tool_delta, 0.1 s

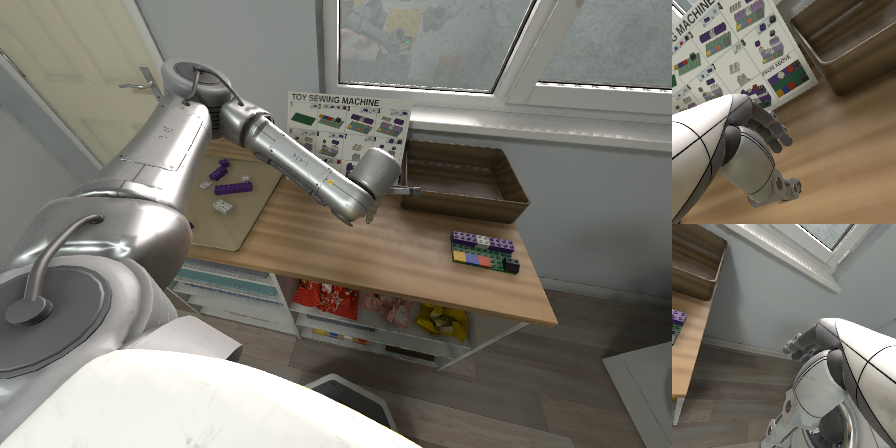R 595 286 105, 0 100 0, 63 0 78, 104, tips 9 -10 133, 25 112 135, 7 113 135, -11 113 131. L 93 451 452, 0 100 0, -5 0 -100, 42, tips 14 -21 134, 25 -80 136, 7 -79 135, -11 -43 71. Base. Head 24 48. Camera 534, 0 74 67, 100 0 0

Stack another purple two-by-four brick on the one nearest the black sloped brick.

R500500500500500500500 L446483501500500496500t500500500i500500500m500501500r500500499 B500500500
